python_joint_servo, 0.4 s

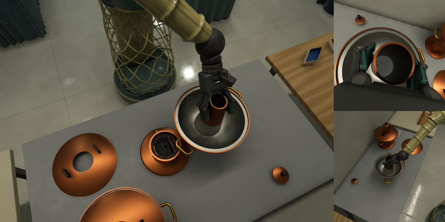R joints 125 13 40 101 -108 -45 -78, 872 -18 249, 63 -6 -78, -10 -100 0, 75. Torso joints 684. Base. Camera 1075 -312 882, -39 20 -90, 42 91 2
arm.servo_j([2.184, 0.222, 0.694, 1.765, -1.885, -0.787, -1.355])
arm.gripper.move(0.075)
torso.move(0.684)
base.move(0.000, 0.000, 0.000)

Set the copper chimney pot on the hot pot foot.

arm.servo_j([2.231, 0.311, 0.641, 1.793, -1.834, -0.868, -1.284])
arm.gripper.move(0.066)
